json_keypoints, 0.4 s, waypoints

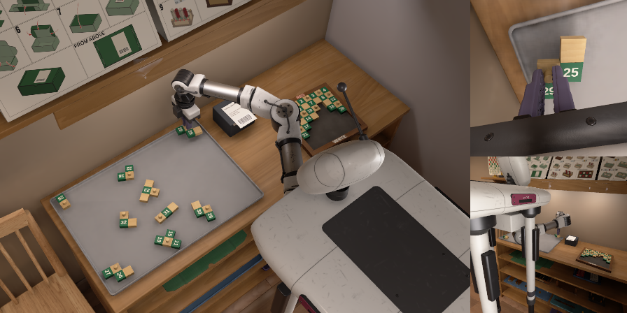R 858 -44 63, -1 0 -100, -100 2 1, 11. Base. Camera -171 602 1593, 44 -37 -82, -62 -78 3
{"arm": {"points": [859.1, -44.1, 182.6, 873.9, -44.6, 62.5, 842.7, -44.0, 62.8]}, "base": [0.0, 0.0, 0.000]}

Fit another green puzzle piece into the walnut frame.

{"arm": {"points": [835.9, -69.8, 232.8, 845.7, -68.7, 112.7, 825.4, -71.6, 112.8]}}
